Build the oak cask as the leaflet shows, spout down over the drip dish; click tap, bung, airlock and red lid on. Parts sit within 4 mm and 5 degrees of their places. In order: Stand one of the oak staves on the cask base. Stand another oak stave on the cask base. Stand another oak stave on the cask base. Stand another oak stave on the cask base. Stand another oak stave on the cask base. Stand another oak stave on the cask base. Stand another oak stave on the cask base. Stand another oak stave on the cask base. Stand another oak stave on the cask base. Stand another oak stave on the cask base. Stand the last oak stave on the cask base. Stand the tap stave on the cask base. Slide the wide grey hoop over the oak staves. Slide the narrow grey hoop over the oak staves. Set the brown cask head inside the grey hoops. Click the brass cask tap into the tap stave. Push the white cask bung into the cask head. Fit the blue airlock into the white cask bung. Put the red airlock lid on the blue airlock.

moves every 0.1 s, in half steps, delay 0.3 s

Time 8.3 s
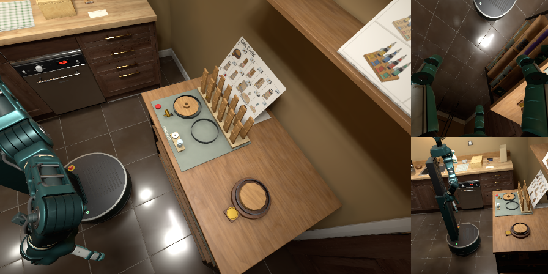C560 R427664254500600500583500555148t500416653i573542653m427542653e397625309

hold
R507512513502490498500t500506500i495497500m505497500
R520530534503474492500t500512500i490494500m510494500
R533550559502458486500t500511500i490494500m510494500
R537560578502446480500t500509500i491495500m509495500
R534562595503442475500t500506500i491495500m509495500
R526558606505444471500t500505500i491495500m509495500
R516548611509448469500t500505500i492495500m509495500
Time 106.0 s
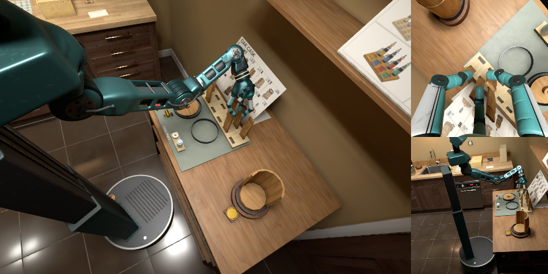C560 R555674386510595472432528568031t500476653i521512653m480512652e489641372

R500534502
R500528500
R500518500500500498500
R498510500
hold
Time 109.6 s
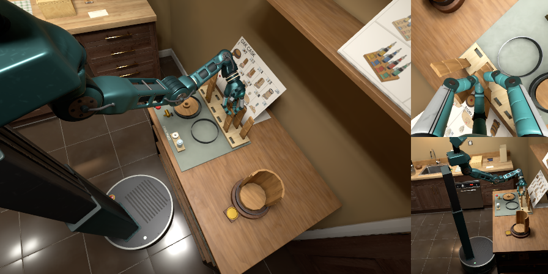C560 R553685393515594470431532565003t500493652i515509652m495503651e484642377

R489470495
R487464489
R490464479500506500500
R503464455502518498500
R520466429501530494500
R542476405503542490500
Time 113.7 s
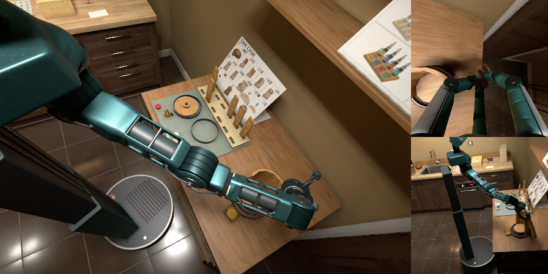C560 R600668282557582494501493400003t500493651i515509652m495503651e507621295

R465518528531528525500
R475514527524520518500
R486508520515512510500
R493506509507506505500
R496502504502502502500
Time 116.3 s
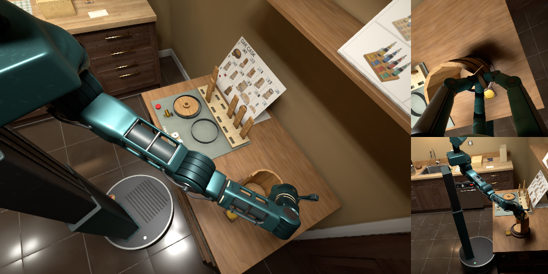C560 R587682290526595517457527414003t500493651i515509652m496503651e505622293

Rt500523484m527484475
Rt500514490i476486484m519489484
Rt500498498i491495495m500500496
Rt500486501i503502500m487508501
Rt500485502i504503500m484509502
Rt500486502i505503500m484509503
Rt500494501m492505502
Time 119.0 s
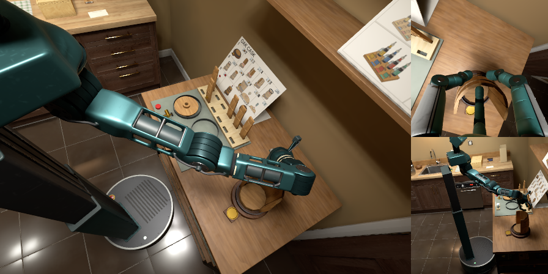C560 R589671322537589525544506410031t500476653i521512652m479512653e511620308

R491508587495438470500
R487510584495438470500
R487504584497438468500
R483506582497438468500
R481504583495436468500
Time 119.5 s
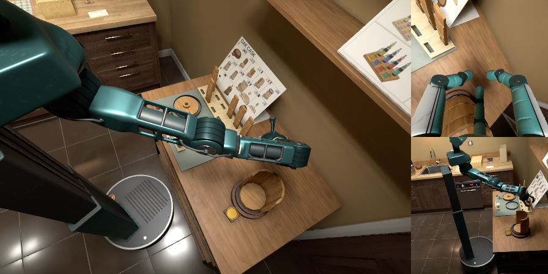C560 R588673347540580544587482453031t500476653i521512652m479512653e514617321

R477502581495436470500
R474500579495438470500
R472500575495438470500
R472500575495438470500
R472496575497438470500
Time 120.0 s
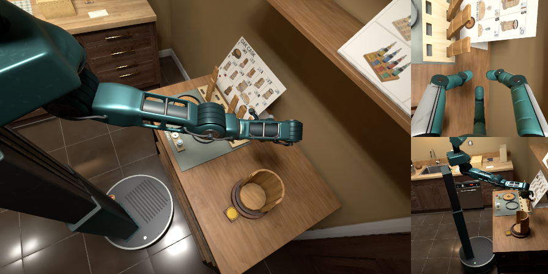C560 R582674369531572562589455507031t500476653i521512652m479512653e514617333

R470496574497438470500
R468496574495436468500
R468498574495438468500
R466498572495438468500
R465498570495438470500
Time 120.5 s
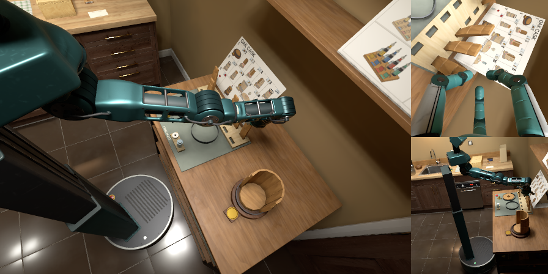C560 R575673387514569571561437548031t500476653i521512652m479512653e513618342

R468496572495438470500
R468494572495438468500
R465496568495438468500
R463498568495438468500
R465496568497438468500
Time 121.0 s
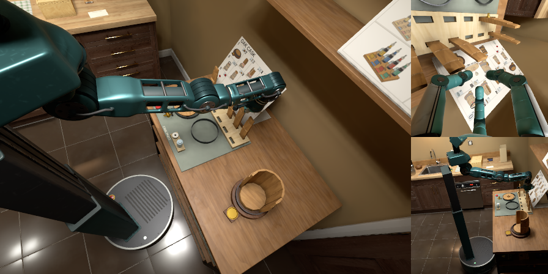C560 R565673408491572569501431572031t500476653i521512652m479512653e508619358

R465496568497440468500
R465496568495440468500
R463496568494440466500
R463496568494438466500
R463498566494440466500
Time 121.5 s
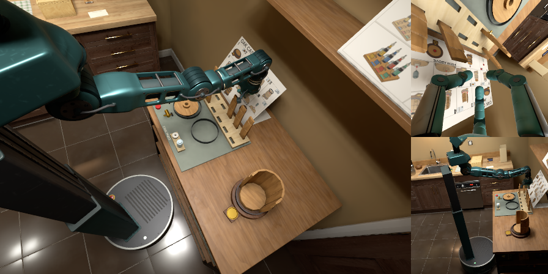C560 R555672425477579556444442559031t500476653i521512652m479512653e501620371

R463498566494440466500
R461500567494440464500
R461502567494440464500
R463506564494442464500
R463510562494444464500
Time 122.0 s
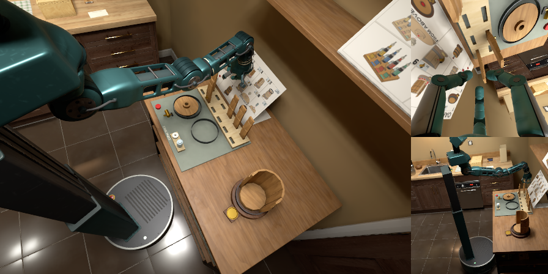C560 R546672440475589539409464523031t500476653i521512652m479512653e494622380

R464514560492446465500
R469522552493454469500
R475528543495464474500
R483536526498478484500
R493536513499488492500
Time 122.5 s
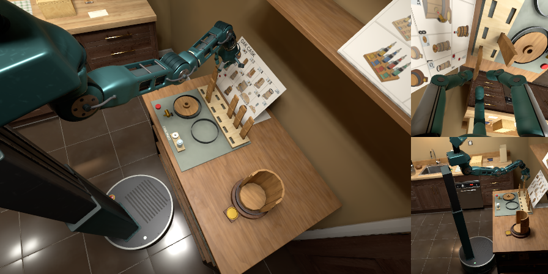C560 R536674458491597522405498469031t500476653i521512652m479512653e482625390

R498534504
R500526502
R500518500
R500510500
hold
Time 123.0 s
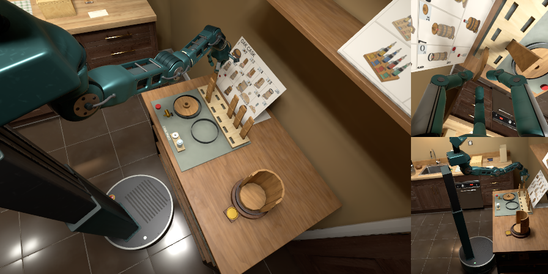C560 R533682463498598519411507455031t500476653i521512652m479512653e479627391

R502502498
hold
hold
R500500500
hold
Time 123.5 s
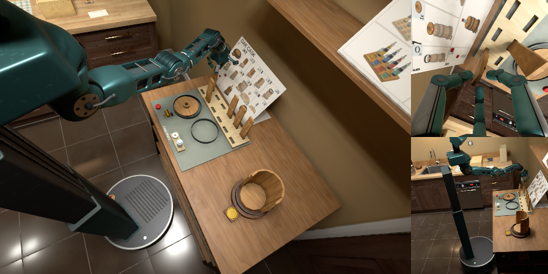C560 R533685463498598519411507455031t500476653i521512652m479512653e479627391

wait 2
Rt500503500i498499500m503499500
Rt500505500i496498500m504497500
Rt500505500
Rt500505500i496498500m505497500
Rt500505500i496498500m505497500
Rt500505500i496498500m505497500
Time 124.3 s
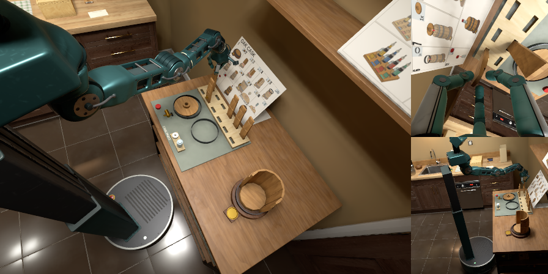C560 R533685463498598519411507455025t500480653i519511652m482510653e479627391

Rt500505500i496498500m505497500
Rt500501500i496498500m505497500
Rt500506497i493496497m507496496
Rt500516491i482489488m519489487
Rt500526484i473484479m528484477
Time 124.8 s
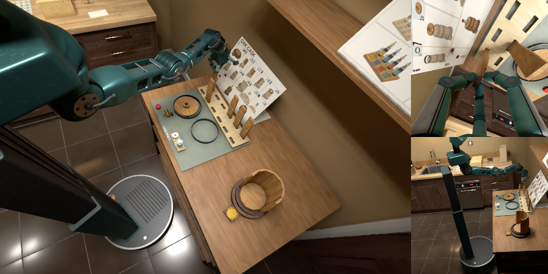C560 R533685463498598519411507455014t500485653i514508653m488507654e479627391

Rt500528482i474485479m528484476
Rt500529481i479487483m524486480
Rt500528482i480487484m522486481
Ri481487484m522486481
Ri481487484m521485481
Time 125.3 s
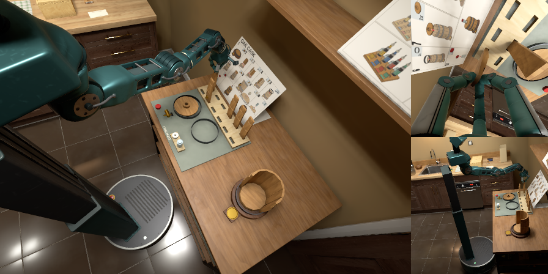C560 R533685463497598519411506455005t500484653i507504649m494504650e479627391

Rt500529482i481486484m521485481
R500496500i482486485m521485482
R496484498i482486485m520484482
R489472495i482485485m520484482
R487464491i482485485m520483482
R488462483500502500500i483485485m519483482
R504460461502508502500i483484485m519483482
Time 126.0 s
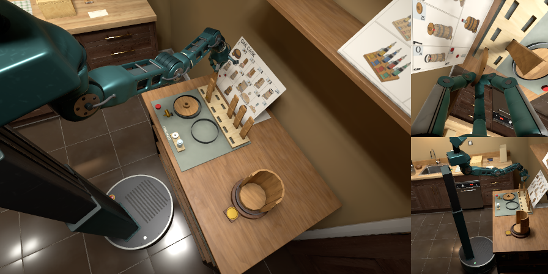C560 R532682462498598519411506456005t500484653i507504649m494504650e479629391

R521460437504514504500i484484485m519483482
R541466411503520508500t500529481i484484485m519482482
R549472392503524508500i484484485m518482482
R541482381501526508500i485484486m518482483
R527490374499526506500i485484486m518482483
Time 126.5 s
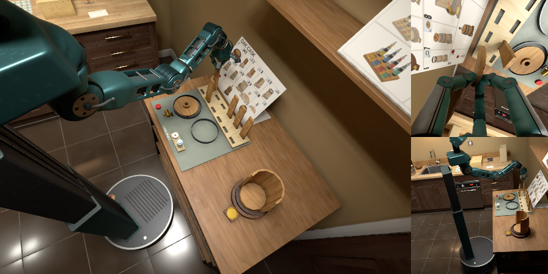C560 R535672450498598522407506464004t500484653i507504649m494504650e480638384

R512492372496526502500i485484486m517482483
R502494371498524500500i486484486m517482483
R498496371498522498500t500530481i486484486m517482483
R500500369498520498500i486484487m516481484
R502500369500520496500i487484487m516481484
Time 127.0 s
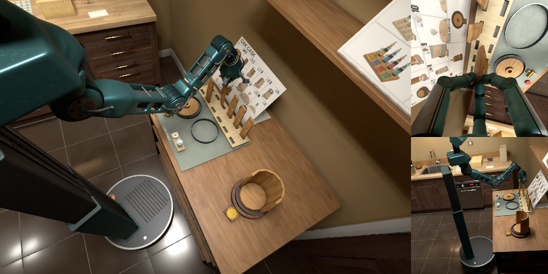C560 R542669418500597523401503486004t500484652i507504649m494504650e482651369

R502500371500520496500i487483487m516481484
R504502371498522496500i487483487m516481484
R506504373496522498500i488483487m515481484
R508508370494520501500t500530480i488483488m515481484
R510508372494520505500i488483488m515481484
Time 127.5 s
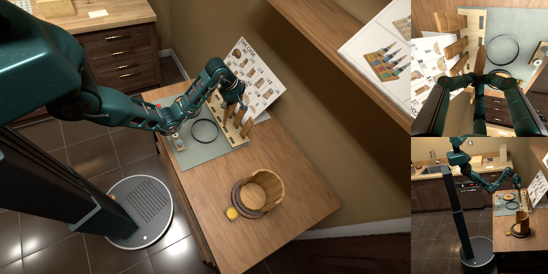C560 R542668388507597523400507503004t500484652i507504649m494504650e480660355

R512510372494520505500i489483488m514480485
R516510373494520505500i489483489m514480485
R517510375495518507500i489483489m514480485
R519508375495518507500i490483489m514480485
R525508375497516506500i490483489m513480485
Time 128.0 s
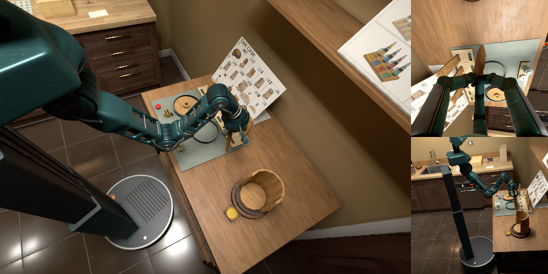C560 R544670354509598518402506521004t500484652i507504649m494504650e480665340

R531508376499516506500i490483489m513480485
R538508385500512504500t500531480i491483490m513480486
R543506399500508502500i491483490m512480486
R544504425502504500500t500531479i492482490m512479486
R539502451502502498500i492482490m512479486
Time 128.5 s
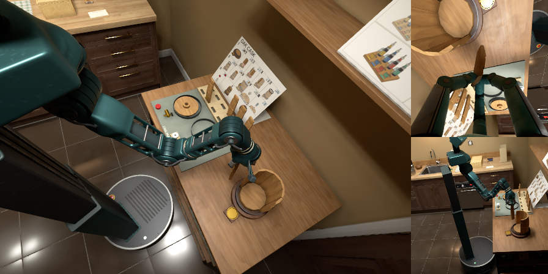C560 R552673319506599515407500536004t500484652i507504649m494504650e485662322

R525500475i492482490m512480486
R513498489i492482490m512480486
R506500495i493482490m512480486
R502500498i493482491m512480487
Ri493482491m512480487
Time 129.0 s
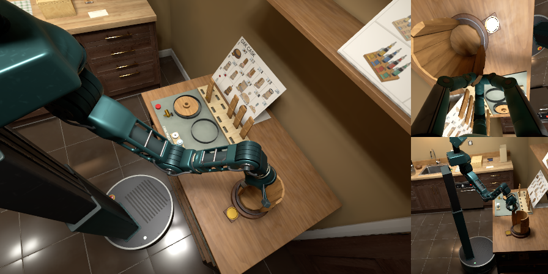C560 R560674307506599516407499538004t500485652i507504649m494504650e489657315

Ri493482491m512480487
Ri493482491m512480487
Ri493482491m511480487
Ri493482491m511480487
Ri493482491m511480487
R500498502502500500500i493482491m511480487
R501498506502500504500t500532478i493482491m511480487
R501498512505500506500i493482491m511480487
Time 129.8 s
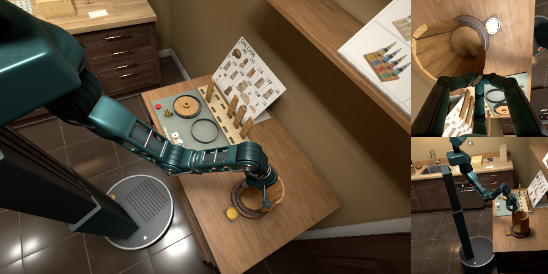C560 R561674306506599516407500538004t500485652i507504649m494504650e490657315

R502498514505500506500i493482491m511480487
R503500510503500506500i493482491m511480487
R503504506i493482491m511480487
R502508502i493482491m511480487
R504512500i493482491m511480487
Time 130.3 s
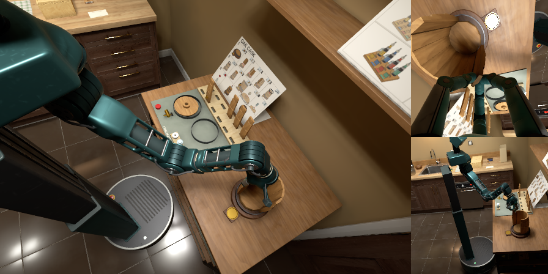C560 R561674308503598519408495538004t500485652i507504649m494504650e491656315

R506516497i493482491m511480487
R504518500i493482491m511480487
R500518502i493482491m511480487
R499516506i493482491m511480487
R499514506i493482491m511480487
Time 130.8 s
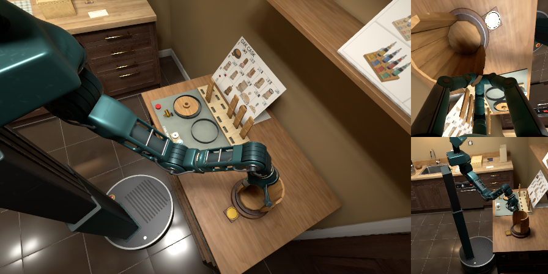C560 R562677309501598519408494538004t500485652i507504649m494504650e491656315

R500512504i493482491m511480487
R500510502i493482491m511480487
Ri494482491m511480487
Ri494482491m511480487
Ri494482491m511480487
